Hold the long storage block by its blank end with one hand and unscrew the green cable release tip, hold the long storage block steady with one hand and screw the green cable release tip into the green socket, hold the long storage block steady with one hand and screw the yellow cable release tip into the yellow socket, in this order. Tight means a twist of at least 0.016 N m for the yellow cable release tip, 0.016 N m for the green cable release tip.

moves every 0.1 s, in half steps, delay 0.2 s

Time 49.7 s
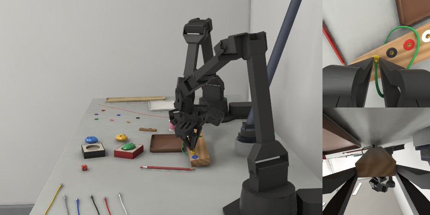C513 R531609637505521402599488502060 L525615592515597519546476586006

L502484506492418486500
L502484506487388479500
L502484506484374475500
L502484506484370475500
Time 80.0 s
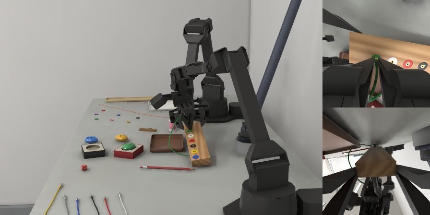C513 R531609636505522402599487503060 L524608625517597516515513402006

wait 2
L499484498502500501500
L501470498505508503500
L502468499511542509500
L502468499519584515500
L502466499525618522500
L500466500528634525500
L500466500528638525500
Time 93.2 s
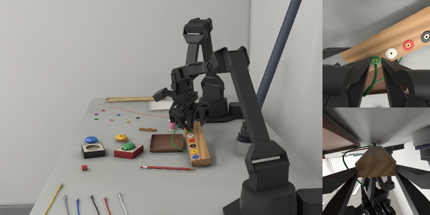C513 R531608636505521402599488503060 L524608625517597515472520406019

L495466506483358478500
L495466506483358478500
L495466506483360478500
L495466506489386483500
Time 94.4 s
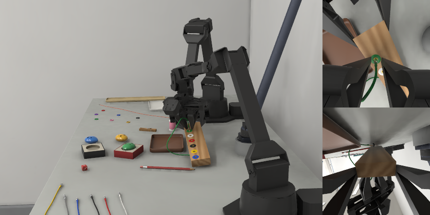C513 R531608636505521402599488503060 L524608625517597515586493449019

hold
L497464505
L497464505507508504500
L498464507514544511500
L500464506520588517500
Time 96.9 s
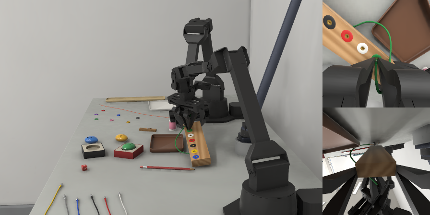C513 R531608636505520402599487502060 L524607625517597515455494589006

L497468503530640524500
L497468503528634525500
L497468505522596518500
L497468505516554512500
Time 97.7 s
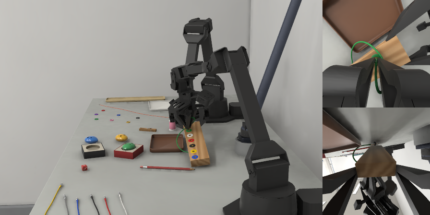C513 R531608636505520402599488502060 L524607625517597515561478576006

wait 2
L497474503505500503524
L496478501504496501500
hold
L498474501504490499500
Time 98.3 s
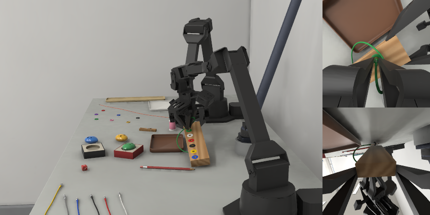C513 R531608636505520402599488502060 L524607625517597515561478576017

L498456499498456494500
L498434499495418489500
L494418495489386484500
L493400496489372483500
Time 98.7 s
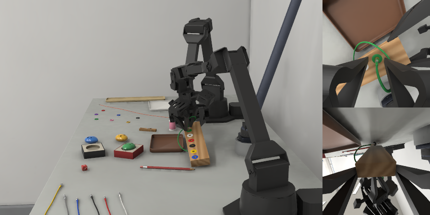C513 R531608636505520402599488502060 L524607624517598514545480587030

L488384493489366484500
L486374488489366484500
L484362482489366484500
L481356478491368484500
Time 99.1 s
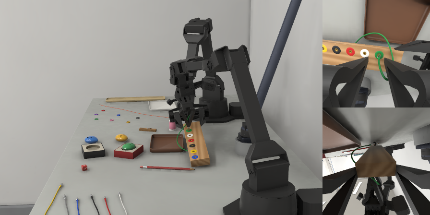C513 R531608636505520402599488502060 L523600622518598513474492596030

L461366480500384485500
L435382484509398487500
L399394478516392483500
L369404466516376476500
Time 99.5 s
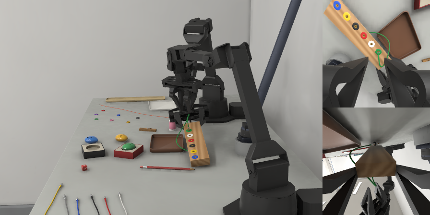C513 R531608636505520402599488502060 L519587620517597516419505559030

L344432452512362469500
L330462442506354463500
L330486432502354458500
L334504426500354452500
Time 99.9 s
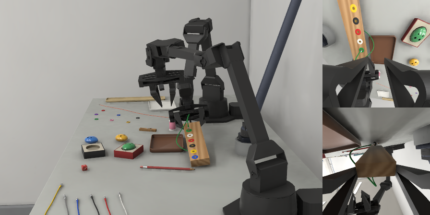C513 R531608636505520402599488502060 L498582614517594529402520493030

L341520420499356446500
L345522413500356444500
L347524399500358444500
L349528384501360441500
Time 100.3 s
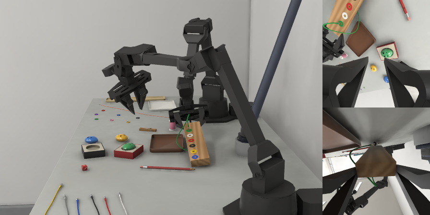C513 R531608636505520402599488502060 L475586602516591539445541427030

L354530372503360439500
L359532362504360436500
L369536355505362434500
L379544352507364431500
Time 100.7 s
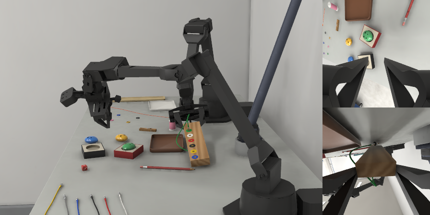C513 R531608636505520402599488502060 L453592584512586549525545414030

L391562351508370429500
L401576356508378429500
L421576373507398438500
L441564399507422452500
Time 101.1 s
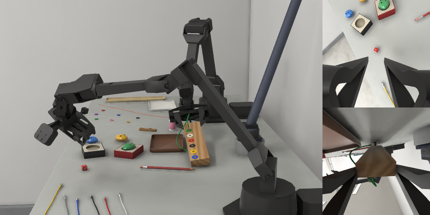C513 R531608636505520402599488502060 L436601562506581558588523458030

L460534437507452473500
L476508468505474488500
hold
hold
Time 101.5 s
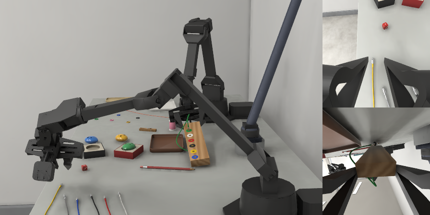C513 R531608636505520402599488502060 L429612549505579561600501490030

L489482499
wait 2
L487504512502496506494
L484524524
L482540532501494504500
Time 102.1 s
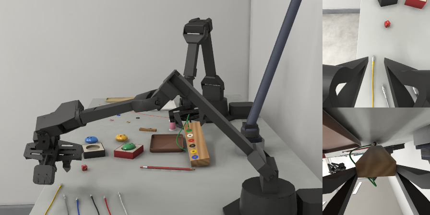C513 R531608636505520402599488502060 L429612549505579561600500492030

L485542534502494501500
L487526527
hold
hold
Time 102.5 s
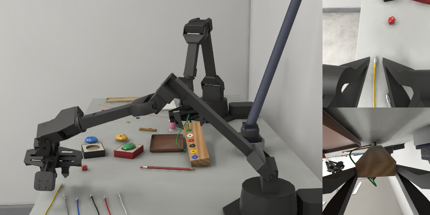C513 R531608636505520402599488502060 L428619552503579561600500495024

hold
hold
L492482507502500506500
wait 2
L488488501
L487496498502502508500
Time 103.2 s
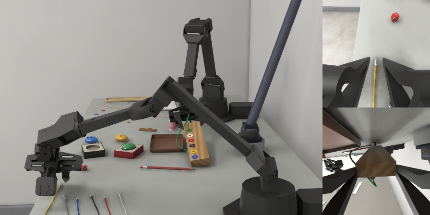C513 R531608636505520402599488502060 L427621553503579561600500496024

L486502496
L488506495502502506500
hold
L489494499
hold
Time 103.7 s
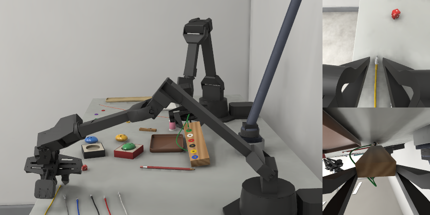C513 R531608636505520402599488502060 L427624552503579561600501494024

L492492500
hold
L492492500501500504476
hold
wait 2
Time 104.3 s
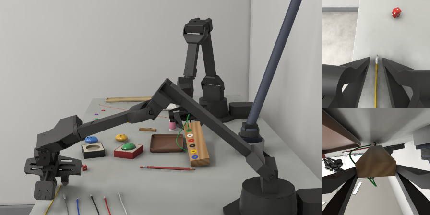C513 R531608636505520402599488502060 L427624552503579561600501494014

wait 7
L489458499502500508500
L489426497503500510500
L489402491
L487378485501500512500
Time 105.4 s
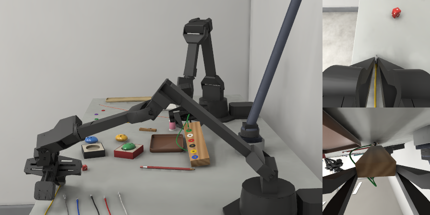C513 R531608636505520402599488502060 L427624552503579561600500494006

L486354479
L487348477
L490368482
L490394488
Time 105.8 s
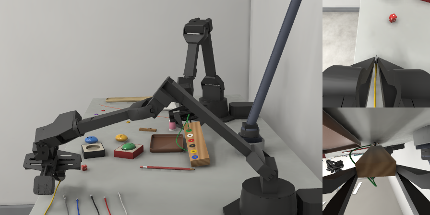C513 R531608636505520402599488502060 L427616551505579561600499493006

hold
L491430497
hold
hold
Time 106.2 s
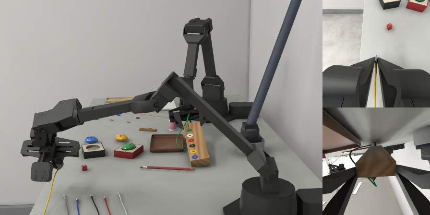C513 R531608636505520402599488502060 L427610549504579561600500493006

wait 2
L486410488504498522500
L481384472507498529500
L483346451508500539500
L488318433508500548500
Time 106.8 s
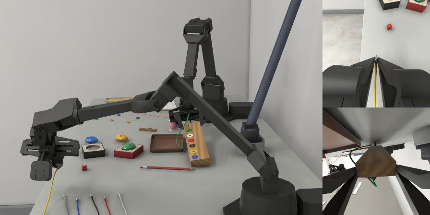C513 R531608636505520402599488502060 L427607548502579562600503493006

L501300425507502552500
L513294431507508558500
L535294463506526569500
L556300500505546580500
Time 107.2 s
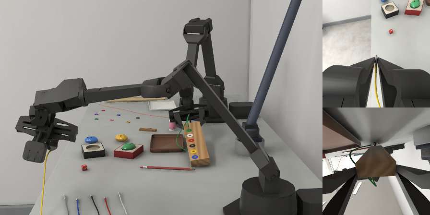C513 R531608636505521402599488502060 L426587538488576564597523491006

L580316539502566591500
L599334567502578599500
L613352585502584604500
L620366596504586605500
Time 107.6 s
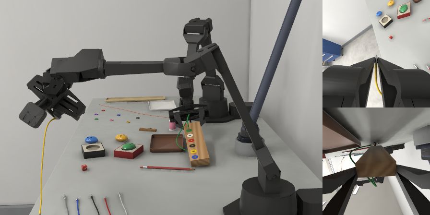C513 R531608636505521402599488502060 L435565539479568571573559465006

L621384604506588605500
L619404613508588604500
L619424627510588603500
L621442639512586603500
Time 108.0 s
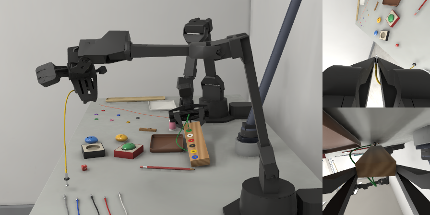C513 R531608636505521402599488502060 L451552554483556581510583445006

L625454647518586603500
L629464645522584602500
L633470640526582601500
L638472634530578600500
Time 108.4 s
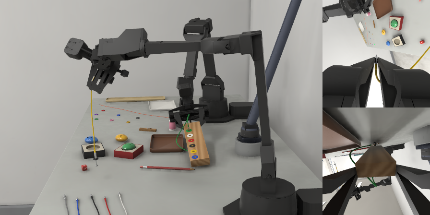C513 R531608636505521402599488502060 L467550575497545589444573461006

L643472629534576600500
L643478624539572597500
L641504617540568592500
L631540605539562582500
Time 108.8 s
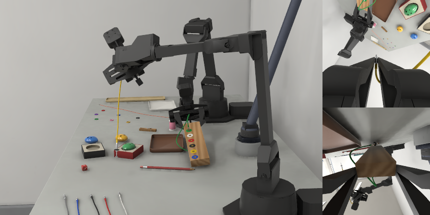C513 R531608636505521402599488502060 L486551595516535592406534503006

L611584578529552562500
L588622549519538542500
L565646522507526523500
L552656501499516511500
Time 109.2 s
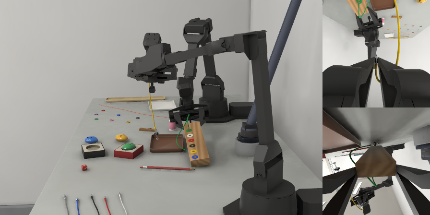C513 R531608636505521402599488502060 L504561608532529590407492535006

L546660480492510500500
L548652459488506495500
L557630433487502491500
L563602417486498489500
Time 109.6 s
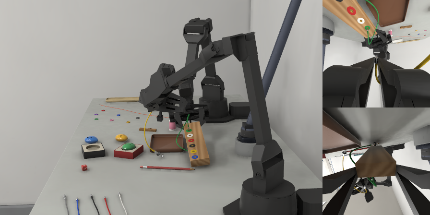C513 R531608636505521402599488502060 L512586607538533587411489543006

L559576418488494487500
L550552431488494489500
L533522457
L516498476
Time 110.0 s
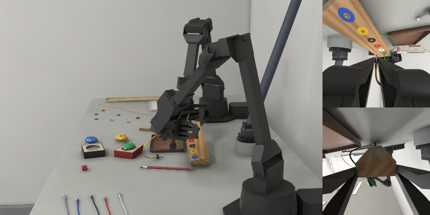C513 R531608636505521402599488502060 L522603595540538583410500544006

hold
hold
hold
hold
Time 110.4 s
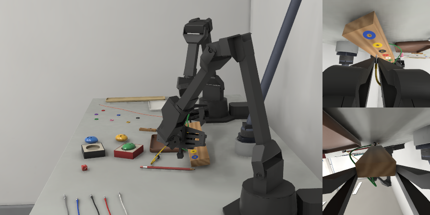C513 R531608636505521402599488502060 L524606592541539583410503543006

hold
hold
hold
hold
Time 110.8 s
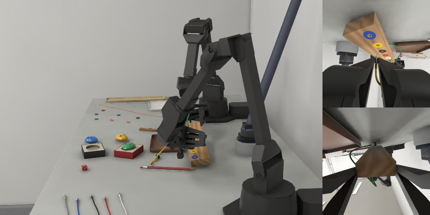C513 R531608636505521402599488502060 L525606592541539583410503543006

hold
L503486510506498500500
L507496517508500498500
L508506521
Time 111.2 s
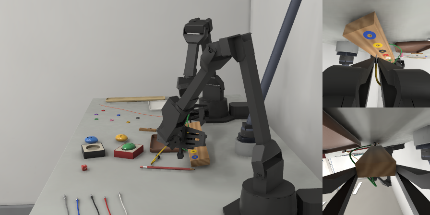C513 R531608636505521402599488502060 L524606592540539583410503543006

L506516519503500497500
L501512516
hold
hold
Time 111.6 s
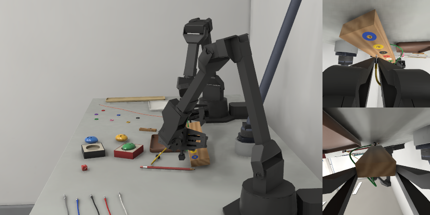C513 R531608636505521402599488502060 L526608594541537584410504543006

hold
hold
hold
hold
L488494508503498503500
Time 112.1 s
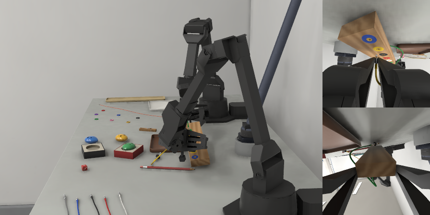C513 R531608636505521402599488502060 L526608594541537584410504542006

L483496507
L487500504
L490504501
L494502500
hold
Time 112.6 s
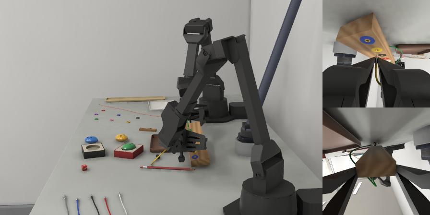C513 R531608636505521402599488502060 L525609594541537584409503542006

L496498501
hold
hold
L498496501500498500500
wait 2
L498502501499498498500
L498508501499498496500
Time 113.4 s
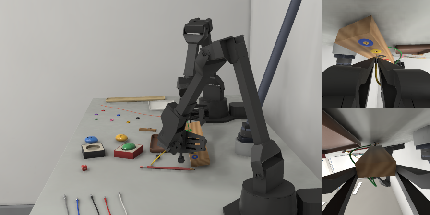C513 R531608636505521402599488502060 L525609594540537584409503542006

L500510500
hold
L498500501
hold
